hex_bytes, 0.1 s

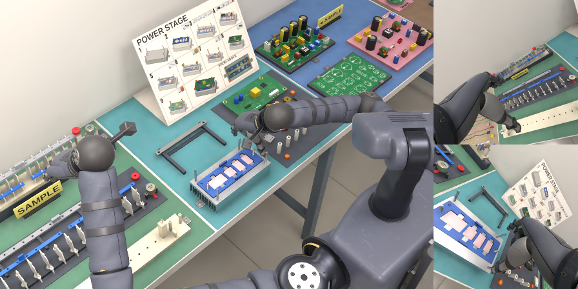R 101 1212 1071, 12 99 12, -72 0 69, 64, tips 15 -7 124, 15 99 125, 7 44 74, -10 40 66, -21 38 59. L -287 980 740, 0 100 0, 77 0 -64, 96, tips 15 12 123, 21 -106 124, 4 -106 125, -13 -107 122, -28 -104 102. Base. Camera 1333, 1 75 66, 100 -1 0

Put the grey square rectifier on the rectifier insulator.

7BA8077E27F58107248908018117FF8007E57FF800800800800800800800800800800800800800800800000800800800800800800800800800800800800800800800800800800
